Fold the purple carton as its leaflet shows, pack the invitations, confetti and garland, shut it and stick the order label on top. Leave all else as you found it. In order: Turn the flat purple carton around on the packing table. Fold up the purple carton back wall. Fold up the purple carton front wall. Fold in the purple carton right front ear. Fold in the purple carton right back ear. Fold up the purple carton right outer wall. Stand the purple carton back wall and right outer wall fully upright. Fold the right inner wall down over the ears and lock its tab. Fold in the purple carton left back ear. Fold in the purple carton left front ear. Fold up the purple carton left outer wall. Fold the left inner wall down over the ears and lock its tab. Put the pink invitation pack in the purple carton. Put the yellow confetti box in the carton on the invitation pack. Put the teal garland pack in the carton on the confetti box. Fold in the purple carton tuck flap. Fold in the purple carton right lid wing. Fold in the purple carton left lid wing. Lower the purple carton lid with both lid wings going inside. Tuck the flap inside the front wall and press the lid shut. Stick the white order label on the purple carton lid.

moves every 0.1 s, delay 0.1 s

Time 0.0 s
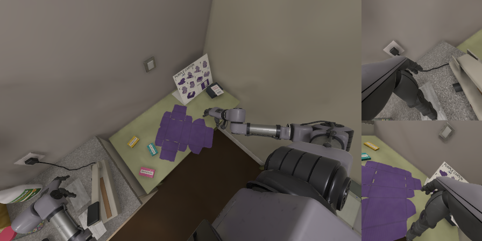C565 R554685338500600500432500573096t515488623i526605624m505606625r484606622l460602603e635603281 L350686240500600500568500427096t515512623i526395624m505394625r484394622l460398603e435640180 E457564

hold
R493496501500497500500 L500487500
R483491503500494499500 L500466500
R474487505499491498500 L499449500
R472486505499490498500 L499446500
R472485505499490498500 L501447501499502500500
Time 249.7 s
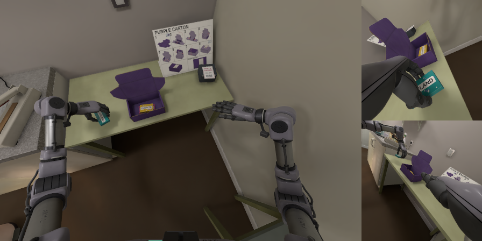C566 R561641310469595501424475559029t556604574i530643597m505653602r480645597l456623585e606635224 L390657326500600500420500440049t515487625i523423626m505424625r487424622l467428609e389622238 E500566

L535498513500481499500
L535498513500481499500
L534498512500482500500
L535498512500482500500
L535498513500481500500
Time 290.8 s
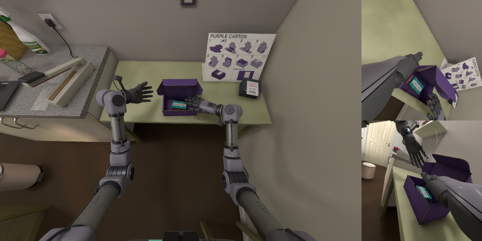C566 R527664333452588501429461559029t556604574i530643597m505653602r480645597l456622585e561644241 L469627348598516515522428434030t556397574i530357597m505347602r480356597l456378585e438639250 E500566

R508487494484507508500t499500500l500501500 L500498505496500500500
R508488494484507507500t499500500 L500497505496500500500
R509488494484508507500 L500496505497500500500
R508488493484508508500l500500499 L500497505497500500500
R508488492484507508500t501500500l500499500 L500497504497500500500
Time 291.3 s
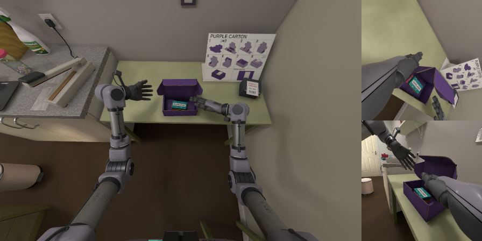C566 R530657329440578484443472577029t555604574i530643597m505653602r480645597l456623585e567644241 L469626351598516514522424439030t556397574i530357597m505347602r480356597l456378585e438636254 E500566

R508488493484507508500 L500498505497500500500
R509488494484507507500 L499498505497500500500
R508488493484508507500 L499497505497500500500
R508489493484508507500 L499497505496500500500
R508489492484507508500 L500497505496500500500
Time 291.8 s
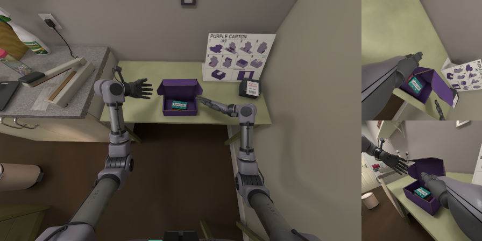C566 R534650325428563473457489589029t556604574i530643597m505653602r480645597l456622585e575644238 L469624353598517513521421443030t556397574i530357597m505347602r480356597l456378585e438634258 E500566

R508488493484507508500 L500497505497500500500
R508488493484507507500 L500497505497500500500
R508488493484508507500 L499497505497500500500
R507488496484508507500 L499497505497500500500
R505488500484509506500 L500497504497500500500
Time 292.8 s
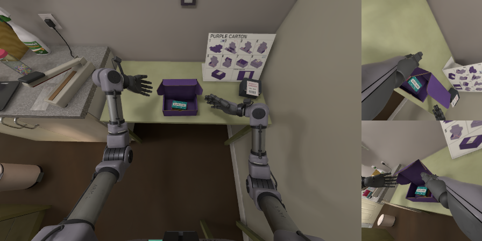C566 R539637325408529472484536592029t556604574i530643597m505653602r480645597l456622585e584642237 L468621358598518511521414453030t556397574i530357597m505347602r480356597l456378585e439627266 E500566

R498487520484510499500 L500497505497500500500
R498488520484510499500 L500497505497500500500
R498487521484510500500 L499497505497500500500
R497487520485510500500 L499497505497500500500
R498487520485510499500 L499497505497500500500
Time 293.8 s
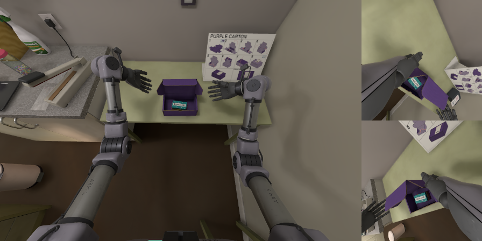C566 R536623346402519494512581557029t556604574i530643597m505653602r480645597l456622585e570630260 L468618363598520508521409464030t556397574i530357597m505347602r480356597l456378585e440618273 E500566

R497486523484510499500 L499497504497500500500
R495488530486509500500 L499497505497500500500
R494491541490506500500 L499497505497500500500
R495495537495504500500 L500498504497500500500
R497498521
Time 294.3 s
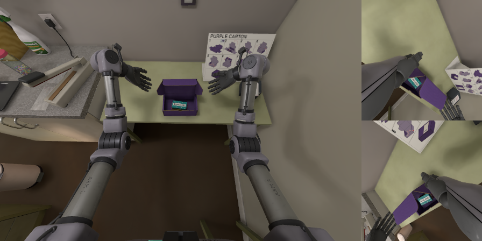C566 R534617361402519504519593532029t556604574i530643597m505653602r480645597l456622585e564615275 L468617366598520507521407469030t556397574i530357597m505347602r480356597l456378585e440613277 E500566

R499501504500501499500
L500501498
hold
hold
hold
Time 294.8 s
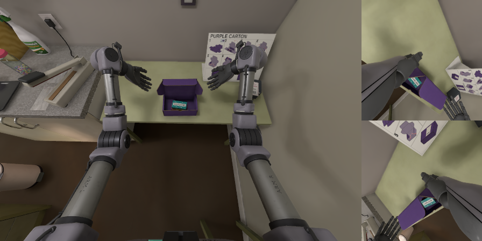C566 R534617367402520506521593530029t556604574i530643597m505653602r480645597l456622585e562610278 L468617366598520507521407470030t556397574i530357597m505347602r480356597l456378585e440612277 E500566

R501500501 L500500501
hold
hold
hold
hold
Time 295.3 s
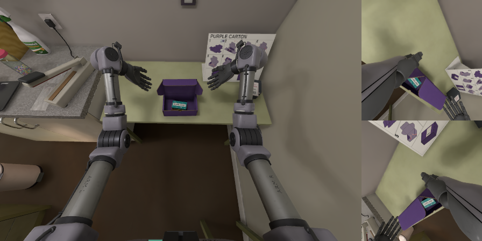C566 R534616367402520506521593531029t556604574i530643597m505653602r480645597l456622585e562610278 L468617366598520507521407470030t556397574i530357597m505347602r480356597l456378585e440612278 E500566

Li500501502r500504504
hold
Lr500503504
Li500504504r500502503
Li499504504r500503503
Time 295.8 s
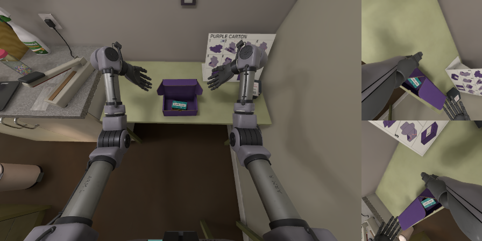C566 R534617367402520506521593531029t556604574i530643597m505653602r480645597l456622585e562610278 L468617366598520507521407470029t556397574i530358599m505347602r480359601l456378585e440612278 E500566

Li500503503r500501501
Li500502502r500501500
Lr500501500
Li500502502
hold
Li500502502r500500501
Lr500501501
Li500502502r500500501
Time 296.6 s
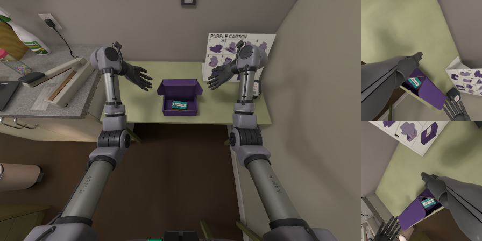C566 R534617367402520506521593530029t556604574i530643597m505653602r480645597l456622585e562610278 L468617366598520507521407470026t556397574i529364605m505347602r481362604l456378585e440612278 E500566

Lr500499500
Li500502502r500499499
Lr500499499
Li500502502r500499498
Li500503502r500501500
Li500504503r500501501
hold
Ri499494507r501493507 Li500502502
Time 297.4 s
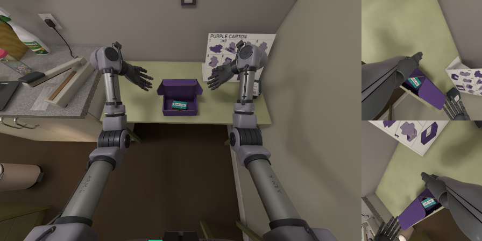C566 R534617367402520506521593530029t556604574i530643597m505653602r480645597l456622585e562610278 L468617366598520507521407470023t556397574i529370610m505347602r481362604l456378585e440612278 E500566

Ri499495506
Ri499495506 Li500502502
Ri499494506 Li499505503
Ri499493507 Li499505503
Ri499491508
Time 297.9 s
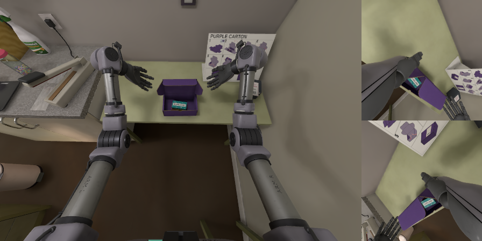C566 R534617367402520506521593530025t556604574i529635606m505653602r481638604l456622585e562610278 L468617366598520507521407470021t556397574i528375614m505347602r481362605l456378585e440612278 E500566

Ri499490507 Li500502501
Ri499489508 Li500502501
Li500502501
Li500502501
Li500502501
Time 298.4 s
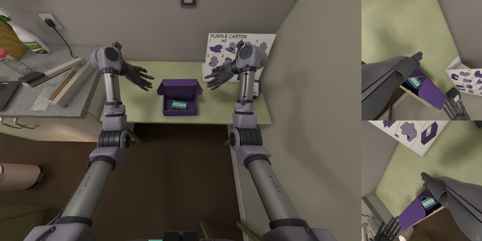C566 R534617367402520506521593530018t556604574i528621617m505653602r481638604l456622585e562610278 L468617366598520507521407470019t556397574i528379616m505347602r481362605l456378585e440612278 E500566

Li500502501
Li500502501
R497500500 L503500500i500502501
R492500500 L508500500i500502501
R488500500 L512500500i500502501
R487500500 L514500500i500502501
R487500500 L514500501i500502501
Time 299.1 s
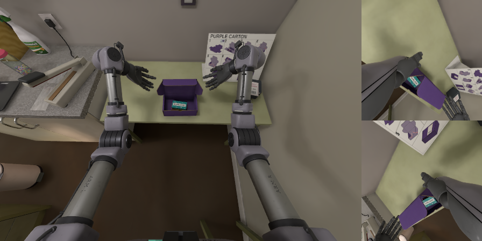C566 R531617367402520506521593530018t556604574i527620618m505653602r481638604l456622585e560610278 L471617366598520507521407470017t556397574i527382618m505347602r481362605l456378585e442612278 E500566

R487499500 L514500501i500502501
R487500500 L514500500i500502501
R487500500 L514500500i500502501
R487500500 L514500500i500502501
R488499500 L514500500i500502501
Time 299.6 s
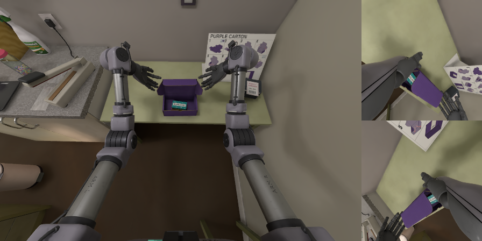C566 R524617367402520506521593530018t556604574i527620618m505653602r481638604l456622585e556610278 L478617366598520507521407470016t556397574i527385619m505347602r481362605l456378585e447612278 E500566

R487500500 L514500500r500500499
R487500500r500499501 L515500500i500501501r500499499
R490501497r500498502 L512501498501500500500
R494502493502500501500r500497503 L506502494502500499500i500499500r500502502
R498505489504500501500r500496504 L502505489503500499500i500498499r500504504
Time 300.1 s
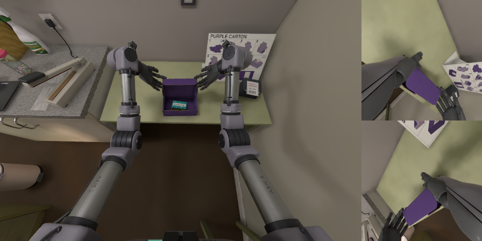C566 R519616367402520506521593530018t556604574i527620618m505653602r481639603l456622585e551611278 L485617366598521507522407470015t556397574i527387621m505347602r480359602l456378585e452612277 E500566

R499505487504500501500r501495505 L500505487504500499500i500497499
R499505488503500501500 L501505487504501499500r501504504
R500504489503500501500r500498502 L501504489504501499500
R500505488504500501500r500499500 L501504488503500499500i500497498
R499505487504500500500r500502498 L501505487503500499500i500496498r500502501
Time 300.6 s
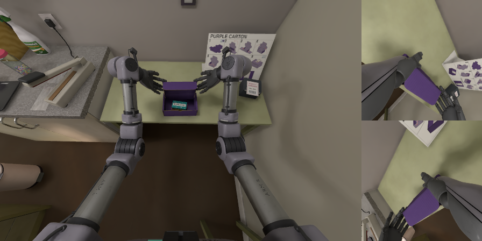C566 R518618361402520507521591536018t556604574i527620618m505653602r481636606l456622585e550619272 L485619361598520508521409463016t556397574i527384620m505346602r481362604l456378585e453620272 E500566

R499505487503500500500r500503496 L501506487503500499500i500497499r500501500
R499504488503500501500r500504496 L501505488504500500500i500501500r500500499
R500505488504500501500r500503497 L501505489504500500500i500499500r500499500
R500506488504500501500r500501500 L501506488504500499500i500499500r500502502
R500507488505500501500r500497504 L501506488504500499500i500502501r500502502
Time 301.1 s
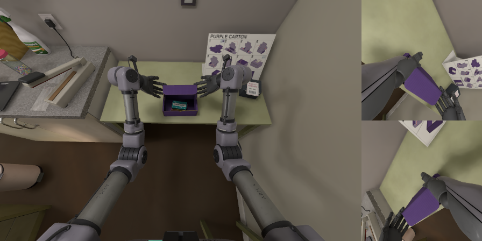C566 R518621355402519509521588542018t556604574i527620618m505653602r480641601l456622585e549626265 L485621355598520510522412457017t556397574i527382618m505346602r481361603l456378585e454627265 E500566

R500507489505499501500r501492507 L501507489505500499500i500501501r500503503
R500507489506499500500r501489509 L501508489506500499500i500498499
R500507490506500500500i500501499 L501508489506500499500i500498499
R499508489505500501500i500502499r501493505 L501507489505500499500i500498499r500501501
R499508489505500501500r500498502 L500508489505500500500i500498499
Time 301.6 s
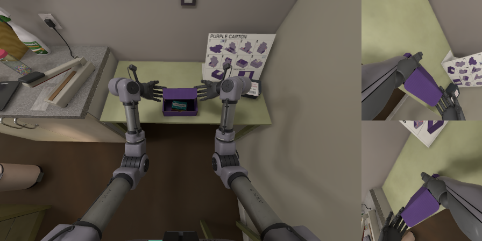C566 R518624350402519510521583551018t556604574i527620618m505653602r481635607l456622585e548633258 L485624349598518512522417449018t556397574i527382618m505346602r481362605l456378585e455634258 E500566

R499507490505500501500i500499500r500503498 L500509490505500500500r500499499
R499508490506500501500i500498501r499507495 L500510490505500499500r500498498
R499507492504500501500r499509492 L500508492504500499500i500498499
Rr499508492 Li500498499r500499499
R500501500r500504495
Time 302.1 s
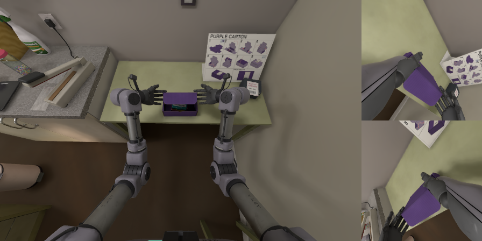C566 R518628345402517512521578559018t556604574i527620617m505653602r480641602l456622585e547638251 L485628344598517513521422441018t556397574i527380618m505346602r480359602l456378585e456639250 E500566

R500500501r499504494 Li500498499r500502501
Li500498499r500503503
R500500499500500500500 Li500498499r500504504
R500501499 L500501499
R500504496502500500500 L500504496501500500500i500498499r500504504
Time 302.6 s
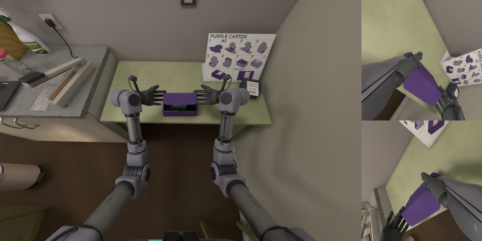C566 R518628345402517512521578559018t556604574i527620617m505654602r480648594l456622585e547638250 L485628344598517513521422441019t556397574i528379617m505346602r480360602l456378585e456639250 E500566

R500507493504500500500 L501507493503500500500r500504504
R500510491505500500500 L501510490505500499500
R500511491505500500500 L500511490505500499500r500503502
R500511491506500500500 L500511491505500500500r500501501
R500510492506500501500 L500511492505500500500r500500499
